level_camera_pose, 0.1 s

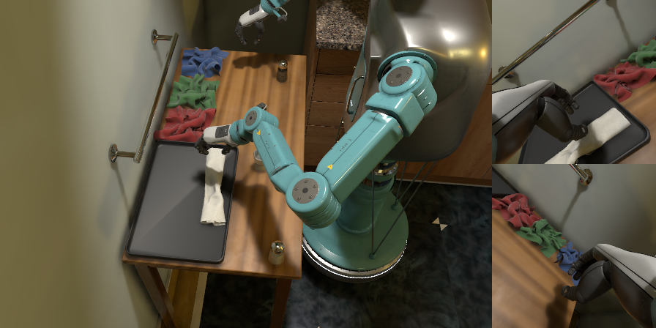R 14 964 1237, 0 100 0, -100 0 9, 24, tips 15 27 124, 21 66 125, 4 66 125. L -89 985 775, -12 98 15, 99 14 -9, 35, tips 15 -22 124, 21 -72 125, 4 -72 125. Base. Camera 1107, 0 81 59, 100 0 0
R504741559500600500400500509024t500500500i500500500m500500500 L478746444488598515599514491035t500500500i500500500m500500500 B500500500

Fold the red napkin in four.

L477747446489598513599513490035
